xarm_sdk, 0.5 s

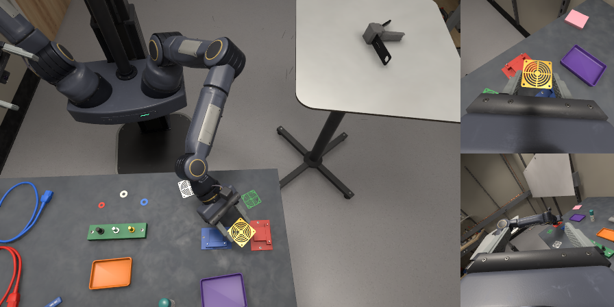R 388 -109 392, 48 87 -7, 78 -46 -41, 110. L 716 333 76, 60 44 -67, 60 -80 0, 59. Camera 917 275 847, -50 9 -86, 18 98 0
right.set_servo_cartesian([388.0, -109.0, 392.1, -99.8, -65.4, -19.9])
right.set_gripper_position(850)
left.set_servo_cartesian([716.4, 333.3, 75.7, 179.6, -48.0, 37.1])
left.set_gripper_position(457)

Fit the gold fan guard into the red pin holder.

right.set_servo_cartesian([387.9, -109.0, 392.2, -99.7, -65.5, -20.0])
left.set_servo_cartesian([722.9, 363.0, 74.9, 179.8, -47.6, 59.1])
left.set_gripper_position(382)
